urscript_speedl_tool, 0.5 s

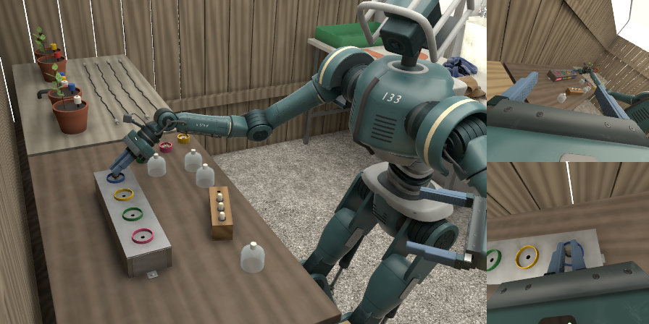R -351 725 1205, -68 60 -42, -53 0 85, 13. L 315 466 641, -90 7 44, 40 -32 86, 110. Base. Camera 825, 2 50 87, 100 -4 0

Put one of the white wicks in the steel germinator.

speedl(in_tool([-0.011, 0.001, 0.009, 0.00, 0.02, 0.00]), a=5) # right
rq_move(235) # right
speedl(in_tool([0.000, 0.000, 0.000, 0.00, 0.00, 0.00]), a=5) # left
rq_move(0) # left
set_base([0.000, 0.000, 0.000])
